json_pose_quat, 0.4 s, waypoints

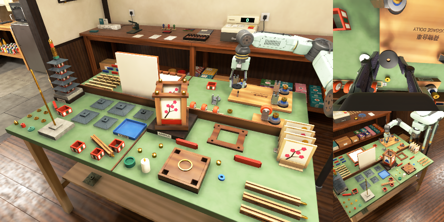R 615 -269 99, 1 0 -100, -100 8 -1, 49. Base. Camera 615 829 642, 30 -77 -56, -94 -33 -5
{"arm": {"position": [0.615, -0.269, 0.099], "rotation": [0.002, -0.679, 0.734, -0.002], "gripper": 0.049}, "base": [0.000, 0.000, 0.000]}

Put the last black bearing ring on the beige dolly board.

{"arm": {"position": [0.605, -0.268, 0.077], "rotation": [-0.002, -0.679, 0.734, 0.002], "gripper": 0.043}}
